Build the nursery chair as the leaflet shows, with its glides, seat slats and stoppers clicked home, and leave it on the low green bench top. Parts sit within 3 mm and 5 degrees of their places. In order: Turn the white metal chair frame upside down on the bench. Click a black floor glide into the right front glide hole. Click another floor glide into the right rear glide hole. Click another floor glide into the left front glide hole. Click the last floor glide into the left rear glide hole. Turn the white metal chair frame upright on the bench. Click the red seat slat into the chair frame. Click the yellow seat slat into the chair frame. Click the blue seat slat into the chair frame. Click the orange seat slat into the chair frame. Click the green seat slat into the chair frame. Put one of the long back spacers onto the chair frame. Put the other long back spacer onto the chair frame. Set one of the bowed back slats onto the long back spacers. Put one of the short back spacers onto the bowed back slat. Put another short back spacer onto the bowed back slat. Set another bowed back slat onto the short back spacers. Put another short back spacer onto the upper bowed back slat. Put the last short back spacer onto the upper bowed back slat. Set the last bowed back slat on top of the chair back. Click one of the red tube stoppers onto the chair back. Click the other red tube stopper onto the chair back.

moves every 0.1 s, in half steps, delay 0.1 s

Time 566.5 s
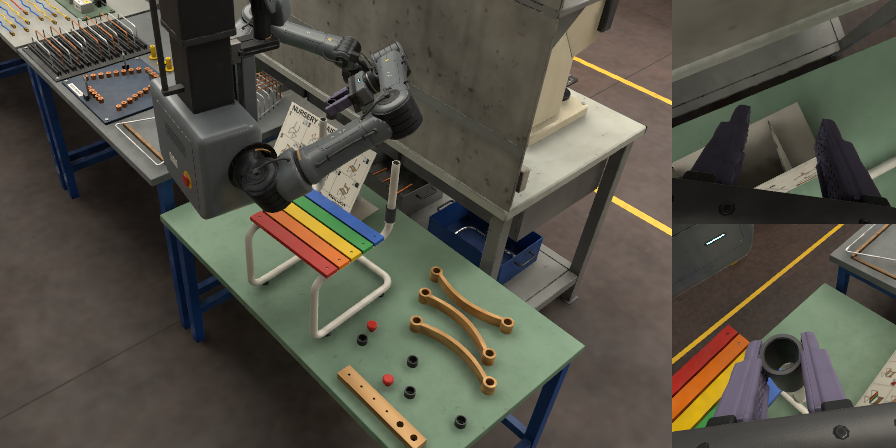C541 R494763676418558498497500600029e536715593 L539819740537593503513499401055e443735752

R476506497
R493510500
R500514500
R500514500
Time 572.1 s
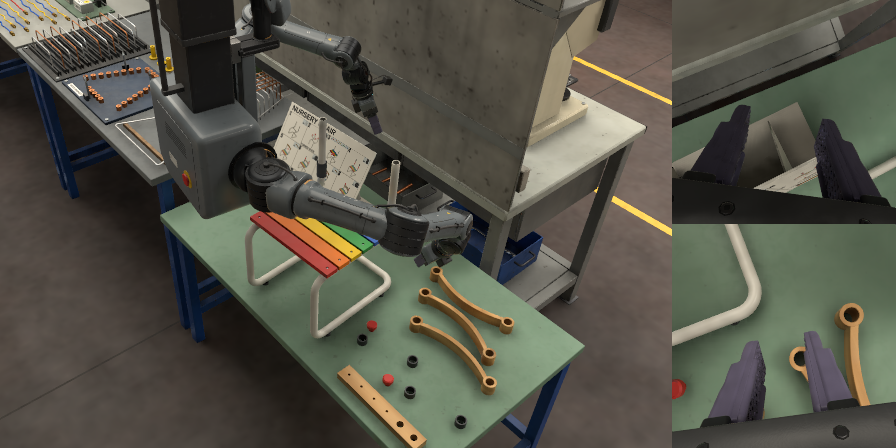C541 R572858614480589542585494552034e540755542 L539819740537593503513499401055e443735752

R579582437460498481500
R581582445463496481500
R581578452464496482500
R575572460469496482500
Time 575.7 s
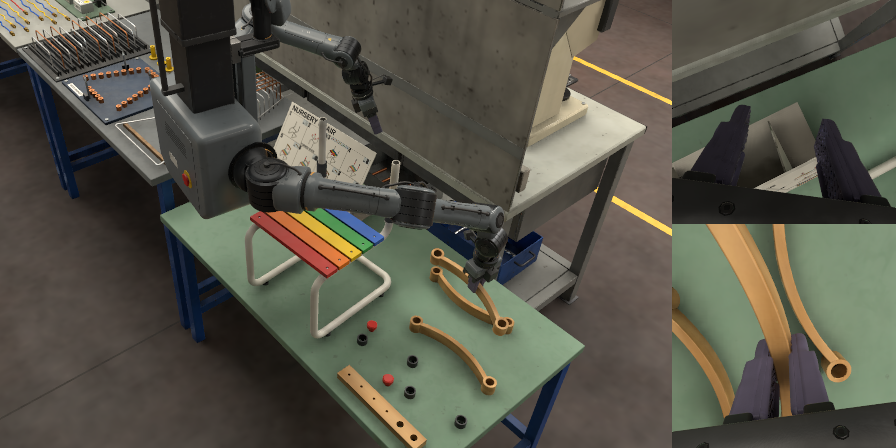C541 R605855601499598522584489554015e545752557 L539819740537593503513499401055e443735752

R498384525522500502500
R491384525522500502500e480450454
R484386525521500501500e476452452
R475388524521500501500
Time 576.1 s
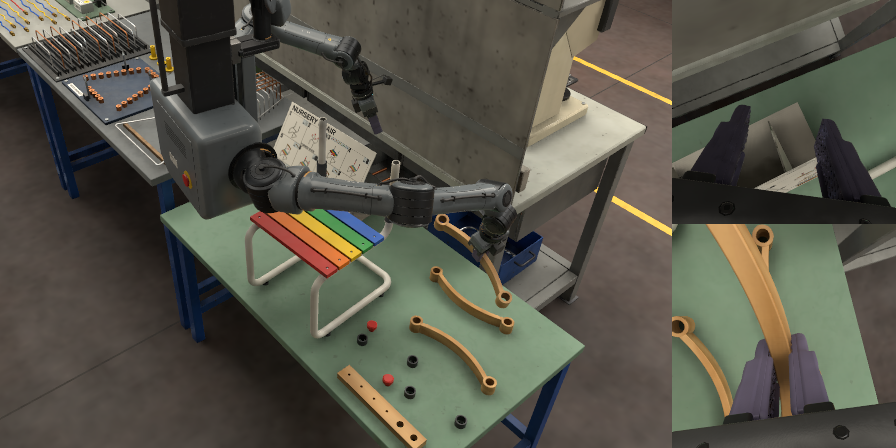C541 R604830606498593537584481551015e540741546 L539819740537593503513499401055e443735752

R468388527519500503500
R459392526518500502500
R454396527516500501500
R447400527513500501500
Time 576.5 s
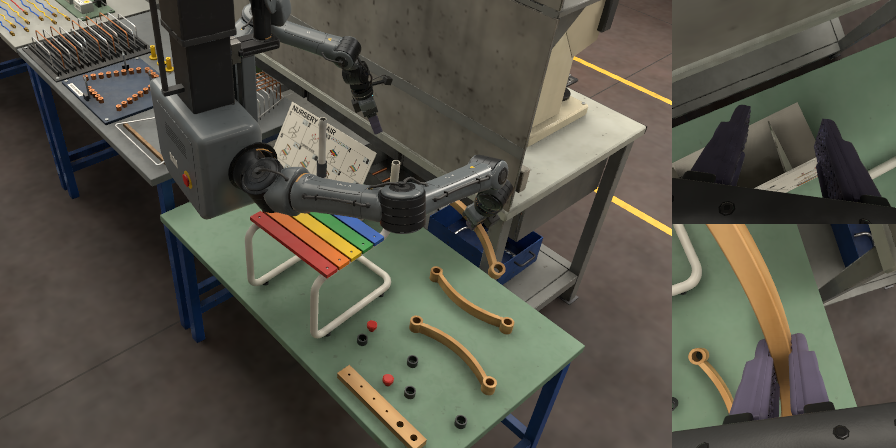C541 R595805612498587550584474548015e534736535 L539819740537593503513499401055e443735752

R439402528512498500500
R435406527510498499500
R429410528509498501500
R422416528506498502500
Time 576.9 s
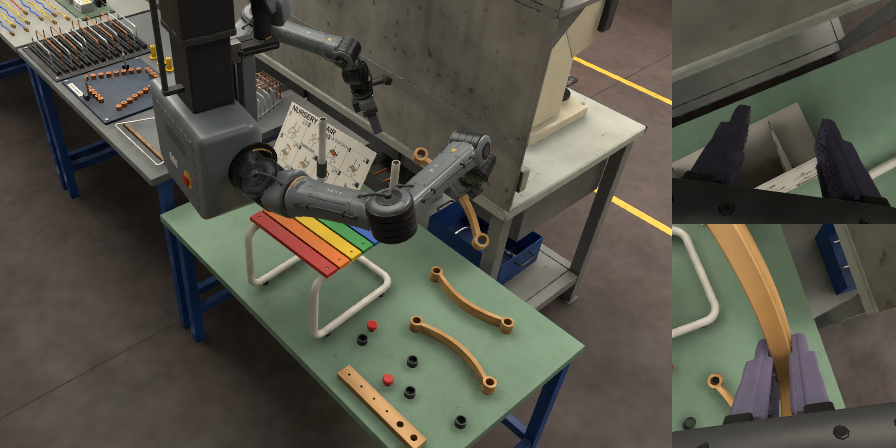C541 R580784618498582557583470546015e528734527 L539819740537593503513499401055e443735752

R419422529504498500500e480486480
R417426530503498499500e482484484
R412430529e487482491
R408436531498496499500e491478499
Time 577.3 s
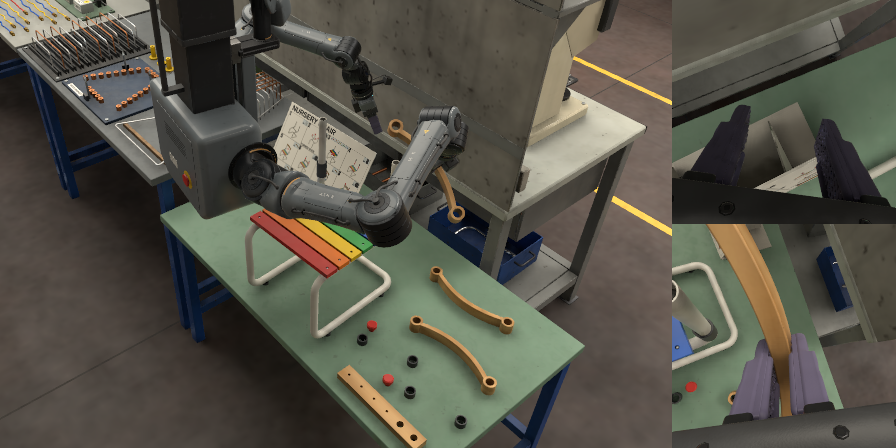C541 R562768625498581558583469546015e524731523 L539819740537593503513499401055e443735752

R403442533496494500500e495470508
R403450533491496499500e497462515
R401456536488496497500e499448528
R399468539482494498500e502436542
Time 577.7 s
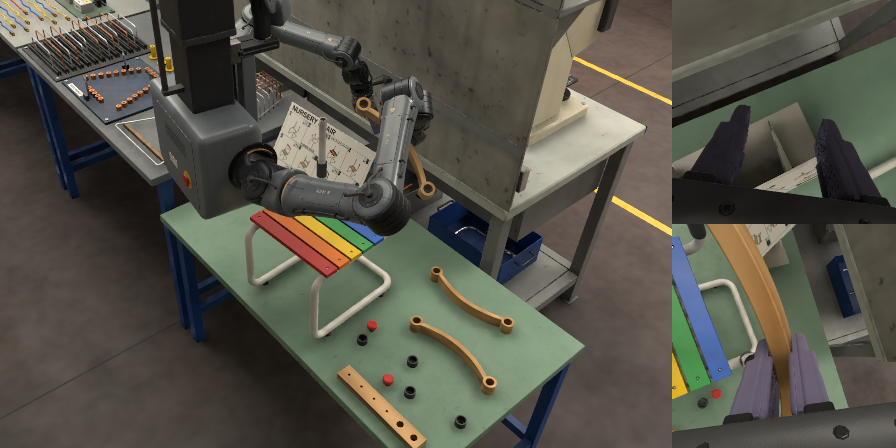C541 R540756632499585553581470551015e523722526 L539819740537593503513499401055e443735752

R397478541478492498500e502424563
R403496547467492496500e503410592
R414516552457490496500e498398625
R443538551452488497500e483400641
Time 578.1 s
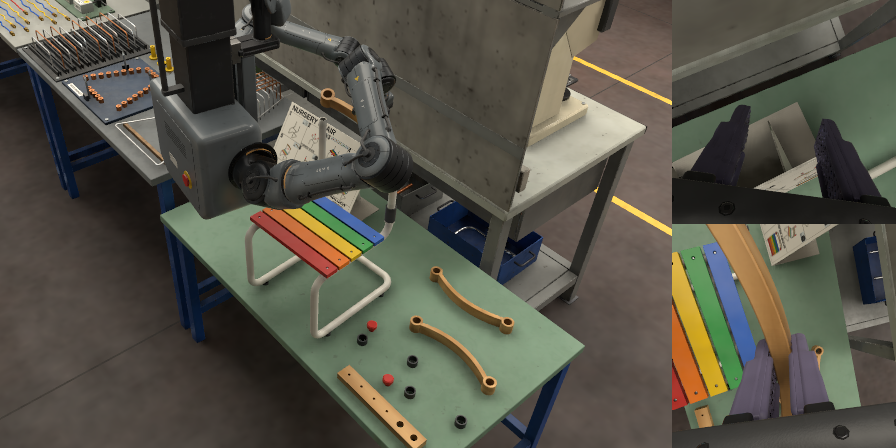C541 R519755642499595530576481562015e523703546 L539819740537593503513499401055e443735752

R474550545453490496500e467412640
R497544531464492496500e464438612
R506532520475494498500e475466579
R506518509487498499500
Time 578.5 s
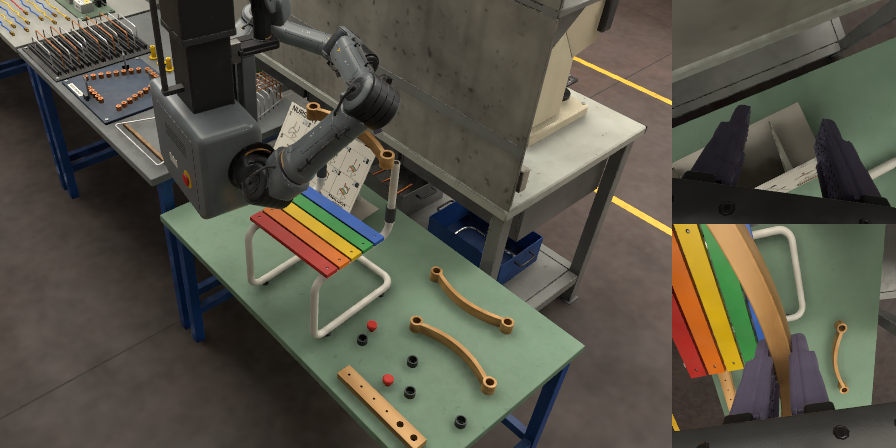C541 R516765649500600502572499569015e516689572 L539819740537593503513499401055e443735752

hold
hold
hold
R513500513
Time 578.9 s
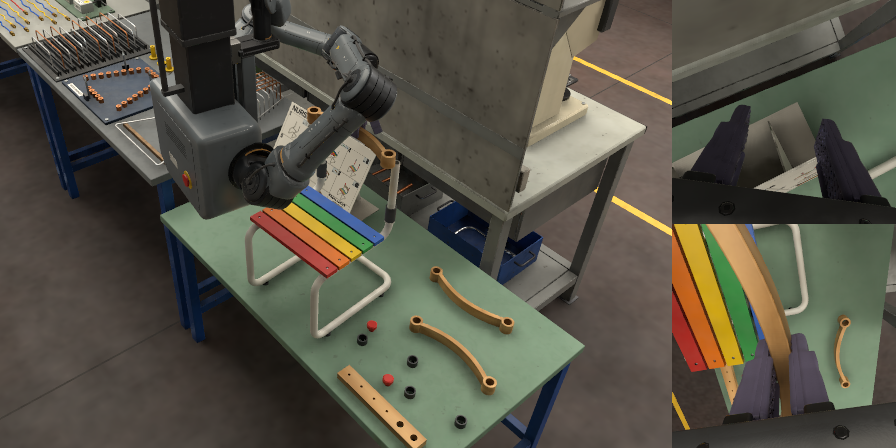C541 R517766649500600500572500569015e516688573 L539819740537593503513499401055e443735752

R526502526
R528504530
R524504525
R515508514502500501500
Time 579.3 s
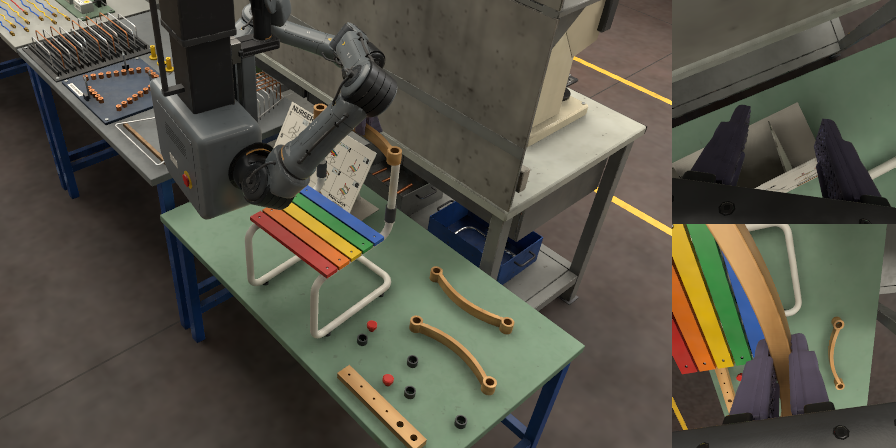C541 R522766655500600500572500569015e517689579 L539819740537593503513499401055e443735752

R506512506
R502512501500500500500
R498510499
R498506499
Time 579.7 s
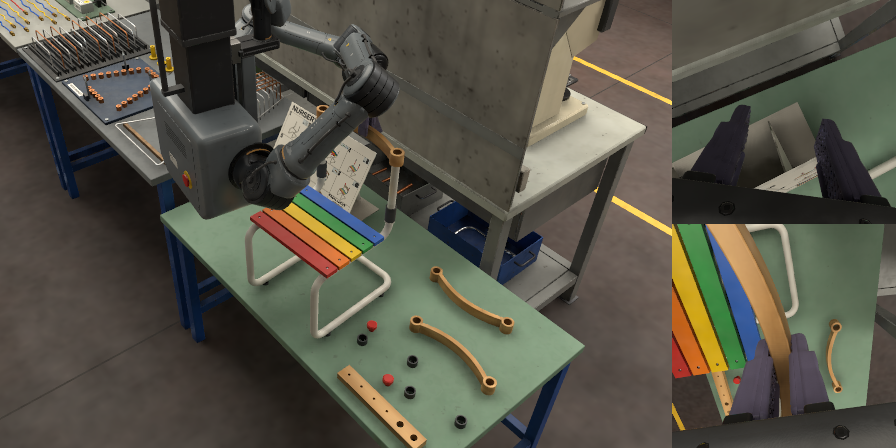C541 R523769656500600500572500569015e518690580 L539819740537593503513499401055e443735752

hold
hold
R500520500
R500544500
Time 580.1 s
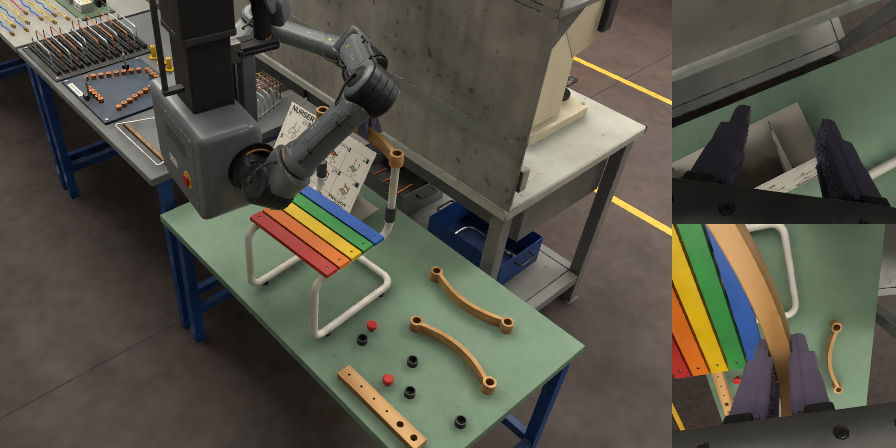C541 R523771656500600500572500569015e519691580 L539819740537593503513499401055e443735752

R500558500
R500562500
R500564500
R500564500e521522511
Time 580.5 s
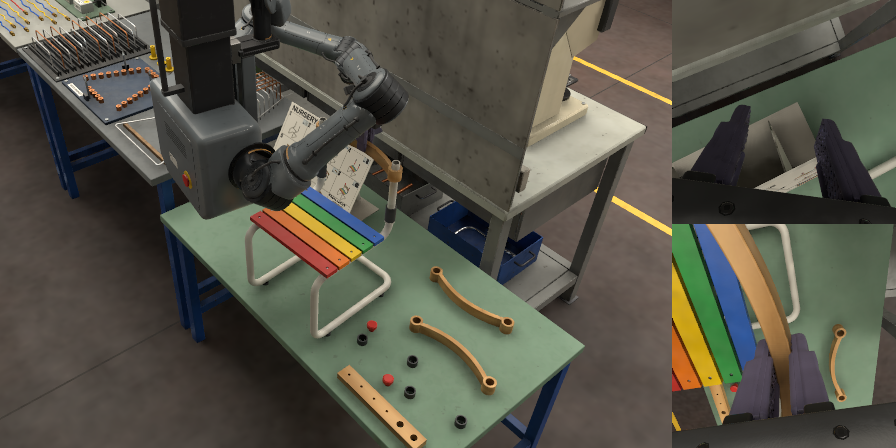C541 R523785656500600500572500569015e525697582 L539819740537593503513499401055e443735752

R500564500e517522514
R500564500
R500558500
R500552500
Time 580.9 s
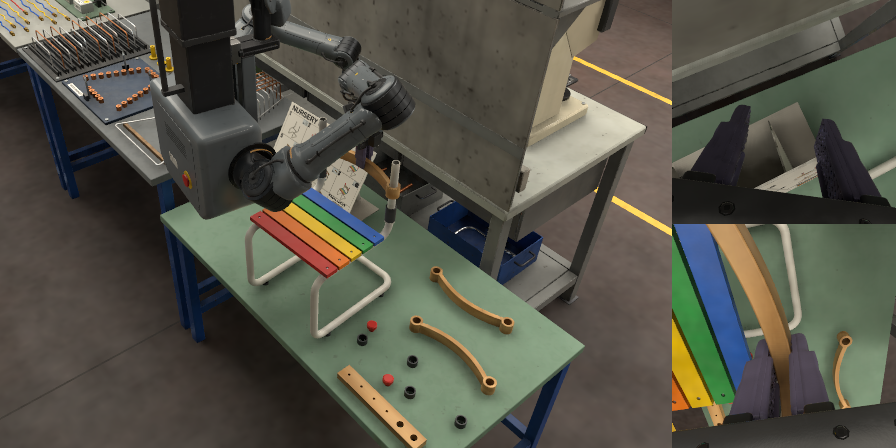C541 R523799656500600500572500569015e529703585 L539819740537593503513499401055e443735752

R500540500
R500526500
R500510500
hold
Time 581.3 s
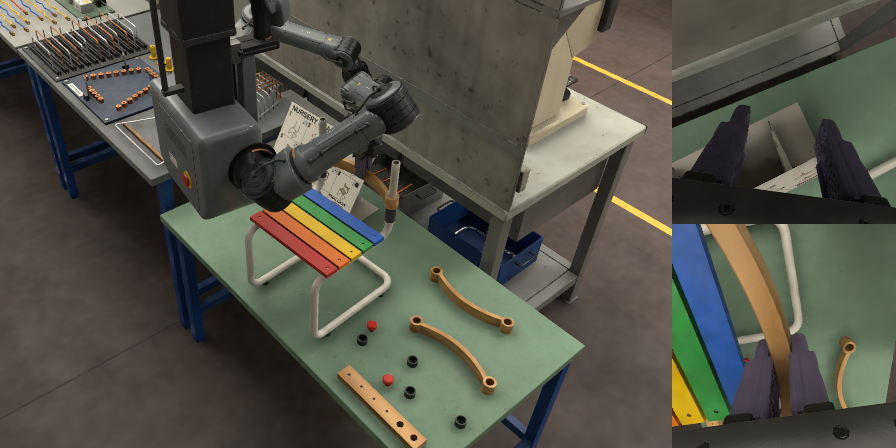C541 R523806656500600500572500569015e531706587 L539819740537593503513499401055e443735752

hold
R500500500500500500515
hold
hold
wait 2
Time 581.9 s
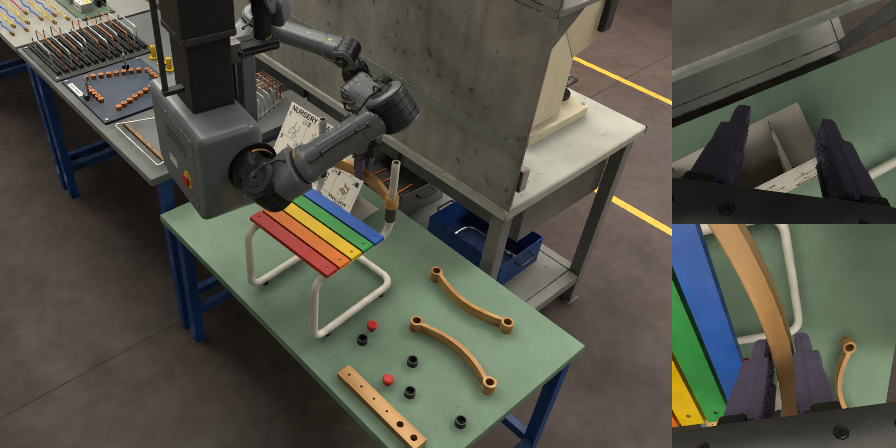C541 R523806656500600500572500569030e531706587 L539819740537593503513499401055e443735752

hold
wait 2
R500476500
R504456500502502501510
R527454510506510506500
